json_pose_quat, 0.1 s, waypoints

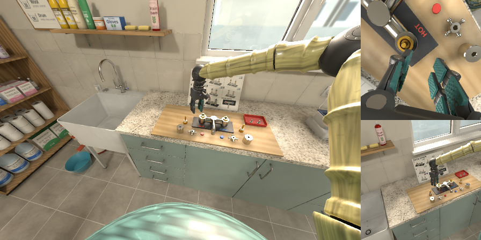R 786 10 139, 0 -1 -100, -49 87 -1, 42. Base. Camera 134 13 611, 74 12 -66, 16 -99 0
{"arm": {"position": [0.786, 0.010, 0.139], "rotation": [0.002, 0.251, -0.968, 0.004], "gripper": 0.042}, "base": [0.000, 0.000, 0.000]}

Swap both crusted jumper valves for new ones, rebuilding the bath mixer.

{"arm": {"position": [0.773, 0.059, 0.124], "rotation": [0.005, 0.557, -0.830, 0.001]}, "base": [0.000, 0.000, 0.001]}
